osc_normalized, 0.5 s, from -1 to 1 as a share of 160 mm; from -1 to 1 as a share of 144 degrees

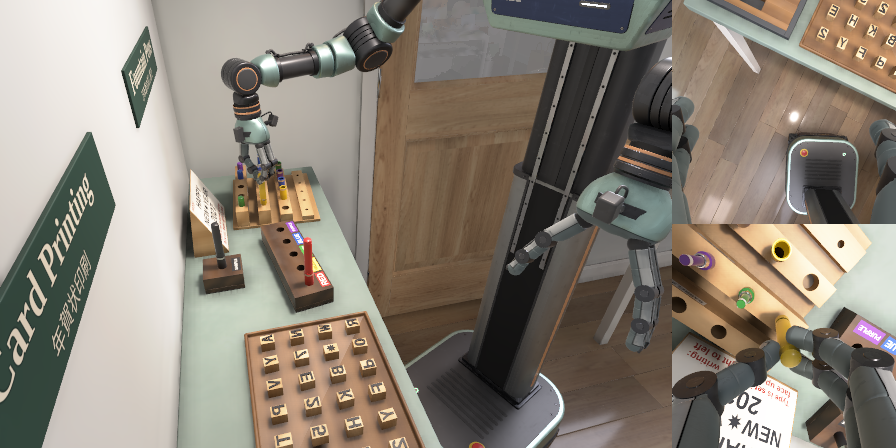R 428 -466 127, -4 8 -100, -30 95 9, 3, tips 0 -10 144, 12 10 146, -12 10 146. L 402 265 268, 37 0 -93, 0 -100 0, 126, tips 0 75 145, 12 -74 147, -12 -74 147. Base. Camera 850 393 625, -50 -66 -56, -80 60 0

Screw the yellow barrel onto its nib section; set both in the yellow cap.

[0.014, 0.015, -0.036, 0.001, -0.002, 0.327, 1.00, 0.000, 0.000, 0.000, 0.000, 0.000, 0.000, 0.000, 0.000, 0.000, 0.000, 0.000, 0.000, 0.000, 0.000, 0.000, -1.00, 0.000, 0.000, 0.000, 0.000, 0.000, 0.000, 0.000, 0.000, 0.000, 0.000, 0.000, 0.000]
